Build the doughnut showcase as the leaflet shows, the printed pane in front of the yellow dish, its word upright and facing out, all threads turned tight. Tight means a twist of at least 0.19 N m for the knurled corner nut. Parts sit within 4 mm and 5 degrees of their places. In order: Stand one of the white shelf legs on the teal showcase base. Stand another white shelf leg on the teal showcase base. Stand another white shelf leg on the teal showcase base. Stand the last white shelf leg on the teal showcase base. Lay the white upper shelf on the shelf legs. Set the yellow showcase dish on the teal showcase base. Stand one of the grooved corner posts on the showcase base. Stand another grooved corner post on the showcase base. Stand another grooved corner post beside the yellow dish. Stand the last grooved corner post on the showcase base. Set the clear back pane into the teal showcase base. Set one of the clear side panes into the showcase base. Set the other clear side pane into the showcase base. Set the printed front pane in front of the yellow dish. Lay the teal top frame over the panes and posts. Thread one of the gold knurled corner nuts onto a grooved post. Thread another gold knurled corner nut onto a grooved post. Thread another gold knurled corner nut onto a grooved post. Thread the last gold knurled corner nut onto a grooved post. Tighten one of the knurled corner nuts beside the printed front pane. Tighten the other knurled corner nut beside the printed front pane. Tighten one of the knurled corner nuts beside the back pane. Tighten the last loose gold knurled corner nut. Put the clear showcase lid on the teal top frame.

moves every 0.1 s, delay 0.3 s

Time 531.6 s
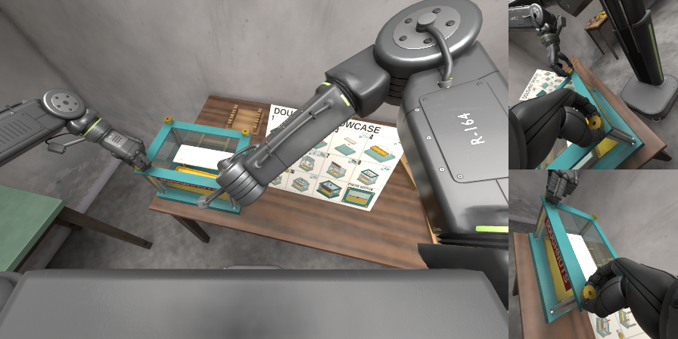C559 R483615309500600500463500593016t513523605i521553606m504551605r491536547l482535543e553533312 L417615323500600500404500528017t513475604i519446605m505445605r491464547l482465543e376558263 E500558

R501499499500497500500t499500500i499500500m500500499 L502498499500498500500t500501500i500501500m500501500
R501499499500486500500t500499500i500501500m500501500 L502497499501486500500i500499500m500499500
R501499499500469500500t500499500i500502500m500502500 L501498499501467500500t500501500i500498500m500498500
R501499498500452500500t500499500i500502500m500502500 L501498498501449500500t500501500i500498500m500498500
R501499498500442501500t500498500i500502500m500503500 L501498498500439500500t500502500i500497500m500497500
R502498499500438501500t500493499i500508499m500509500r500499503l500500502e516470489 L501498498500435500500t500508500i500493500m500493500r500500501l500501503
R501498499500437501500t500493499m501511500l500499503 L501499499501435500500t500506500i500494500m500495500r500502505
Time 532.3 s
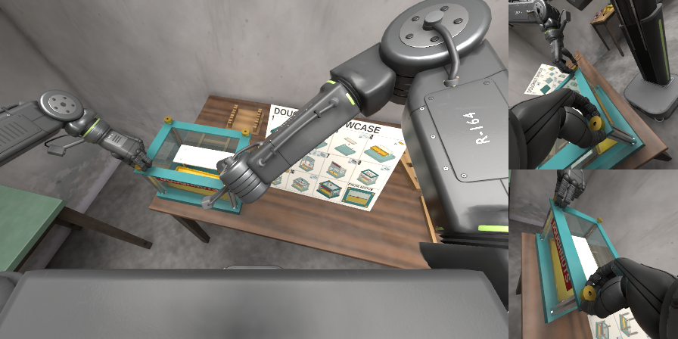C559 R483615309500600500450500587021t513521605i521555606m504553605r491536547l482535543e556532312 L417615323500600500401500515022t513478605i520444605m506443605r491464547l482465543e375558260 E500558

R501498500500438501500t500496499i499505499m501507500r500498506l500498505 L501499499501435499500l501502505
R500497500500439501500t499500500m501502500r500500504 L501499498502436499500i500499500r500501503l500500503
R501497501500440501500r500500503l500500502e444467484 L502498498502437499500r500500502l500500502
R502497500500439501500r500500502l501500501e458490493 L502498499502436499500r500500502l500500501
R503499500499438499500t500501500l501500501e476512504 L501498501502435500500i499501500l500500501
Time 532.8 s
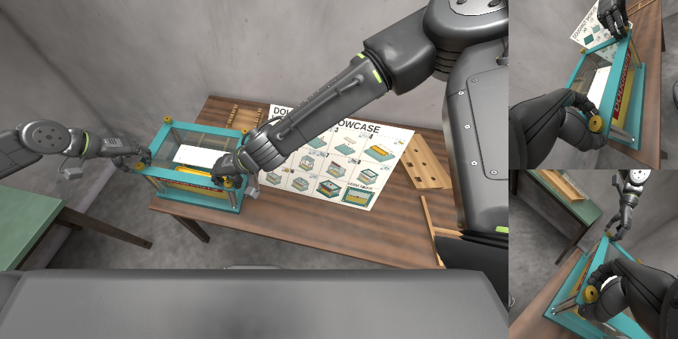C559 R482615309501600500402501521037t513514604i521563606m505564605r492535550l482534546e559519308 L416615324498600499426497433034t513484605i520437605m506437605r492466551l482466546e371551244 E500558

R504501500500438498500e488527512 L501498503503434500500r500500502l500500501
R505501501500447498500r500500501l500500501e494532514 L501497502503443501500r500500502
R504501501501466498500r500500501l500500501e498523510 L502497501503462501500
R503500500e498513505
Rr500499501e498505502
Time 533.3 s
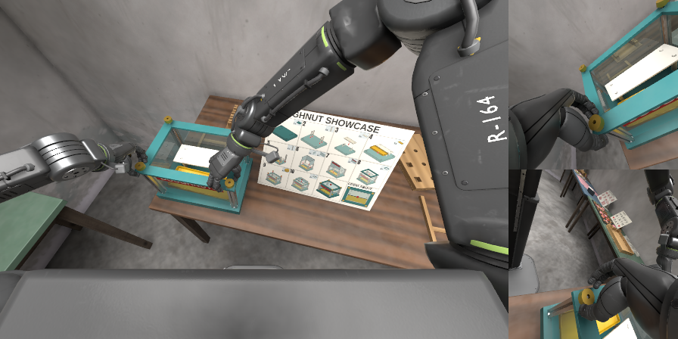C559 R482614309498600500421499439035t512516604i520563605m506563605r492534554l482533549e544515306 L417615323500600498507498400035t513485605i520437605m506437605r492466554l482466549e371551244 E500558

R501499498500499500500
hold
hold
R501501499500501500500t500502500i500498500m500498500 L501501500499501500500t500497500i500503500m500502500l501501501
R501501499500502500500t500505500i500495500m500496500 L501501499499502500500t500494500i500505500m500505500
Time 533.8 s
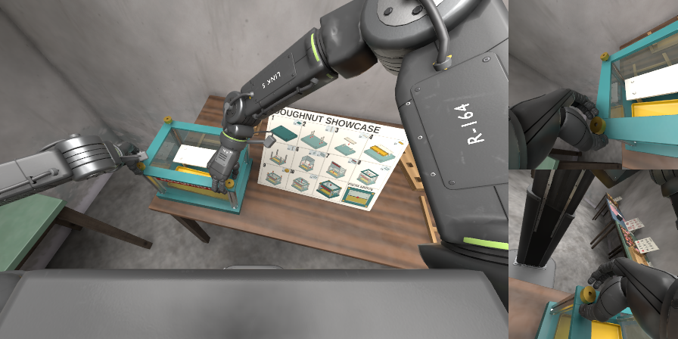C559 R483614309500600500443500418035t512516604i520563605m506563605r492534555l482533550e544521308 L417614323500600501539501408035t513485605i520437605m506437605r492466555l481466549e372555250 E500558

R501501498500503500500m500496500e505505502 L501501499500503500500i500506500
Rt500504500i500495500m500496500e507506503 L501500499500503500500t499495500i500506500m500505500
R501499499500502501500t500504500i500495500m500496500 Lt499495500i500506500m500505500
R501499499500502500500t500504500i500495500m500496500e501500500 L501499499500502500500t499500500i500506500m500505500
R501499499500502500500t500504500i500495500m500496500e498498499 L501499499500502500500m500505500
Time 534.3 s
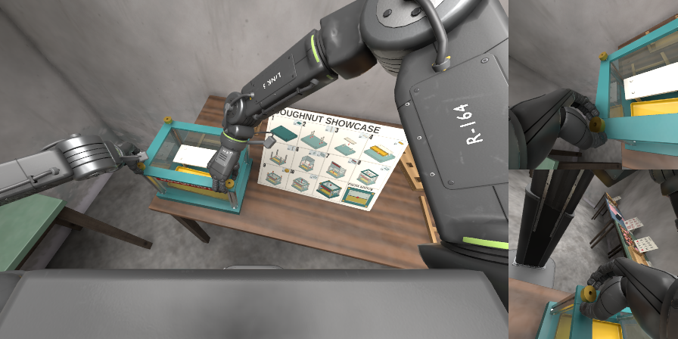C559 R483615309500600500441500419027t512519604i520559605m506560605r492533555l482533550e544521308 L417615324500600500538500407026t513480605i520442606m506441605r492466556l482467550e372555250 E500558

R501500499500503500500t500499500i500499500m500496500e497498499 L500499499500503500500t501493498i500503499m500502499
Rm500495500 Lt502481495i499506498m499505498r500500498l500500499
R501500499500503500500t501508498i499496499m500498499 L501500499500502500500t503472490i498511496m499509496l500500498
Rt502519494i499491497m499495497r500500498l500500498 L501499499500502500500t503471489i498514495m499511495r500500497
R501499499500504500500t502522493i499489497m499494497 L501499499500504500500m500512494l501500498
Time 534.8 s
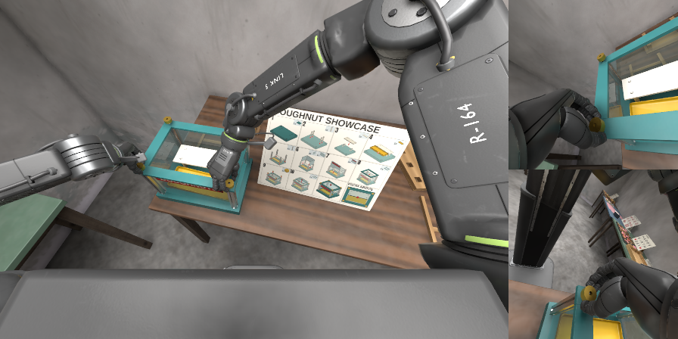C559 R483615309500600500439500421021t512521605i520555606m506555605r492533555l482533550e545521308 L417615324500600500534500406021t512480605i520447606m506446606r492466556l482467550e372554249 E500558

R501499499500510500500t502520494m499493497r500500497l501500498 L501499499500511500500t501474489r500500498l501499498
R501499499500518500500m500492497l501501498 L501499499500518500500t500481493i498511496m500509496r500500498
R501499499500524500500r500500498 L501499499500524500500t500481494i498510497m500508497r500500498l500500498
R501499499500527500500t504520493i497489496r500500498l500500498 L501499499501526500500t500479493i497510496r500500498l500500498
R501499499500528500500t504521493m500491496r500500498l500500498 L500499499501527500500t501476492i497511496m500510496r500500498
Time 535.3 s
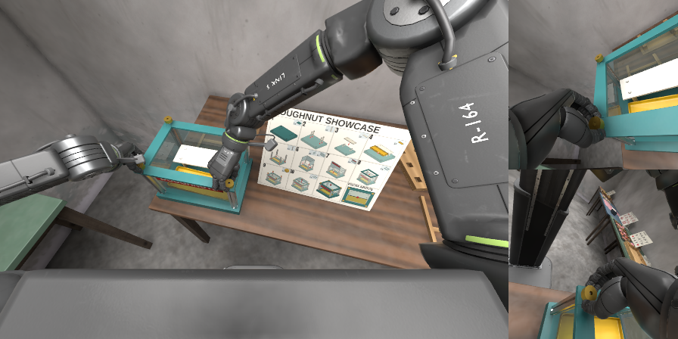C559 R483615309500600500434500424018t512523604i521554606m505554605r492533553l482533548e546521308 L417615324500600500529500404017t514476604i521447606m505446605r492466552l483467547e372554248 E500558

R501499499500528500500r500500498 L500499499500529500500t502474490i497513495m499511495r500500498l500500498
R501499499500531500500t504519494i499491497m499492497r500500498l500500498 L500499499500533500500t502473489m499512495r500499498l500499498
R501499499501535501500i499491497r500501498 L501499499500537500500
R501499499501538500500l500501498 L500499499500540499500
R501499499500540500500t505522493i498490496m500491496r500501499 L500499500501542499500
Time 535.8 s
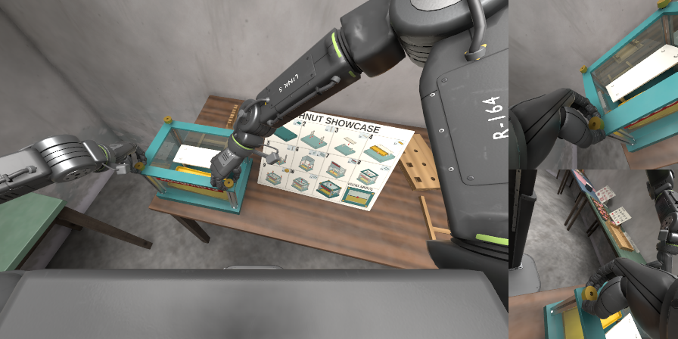C559 R483615309500600500414500449018t511523604i520553605m506554605r492533551l482534545e550517307 L417615324500600500498500400017t513477605i520447605m506446605r492467550l482466545e371550243 E500558

R501499499500540500500t505524492i498488496m500489496r500501499 L500499500501543499500t500473489i499514495r500499499l500499500
R501499499500540500500t505526490i497487495m500488495 L501499500501543499500
R501499499500540500500e504505502 L501499500500543500500t497474489
R501499499500539500500r499501499e510516507 L502499500500544500500
R501499499500539500500i498486495e515527511 L502499500500544500500
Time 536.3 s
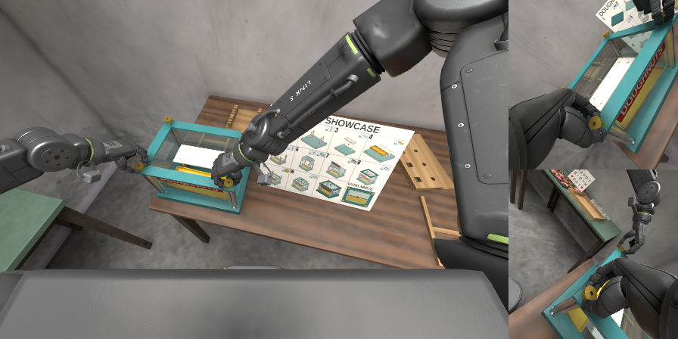C559 R483615310500600500400500504017t512524604i520553605m505554605r492535548l482535543e553514306 L417615324499600500442499418017t516476604i520446605m505447605r492465548l482465543e371549242 E500558

R502499499501539500500e516537514 L503499499500544499500t497477492m500507497r499499499e506511529
R502499499501540500500e512544515 L502499498500544499500t497475490i497516494m500508496
R502499499500539500500 L502499498500542500500t496474489i496516494
R502499499500532500500 L502499498500535500500
R501499498500499500500e500499500 L501499499500499500500i497517494
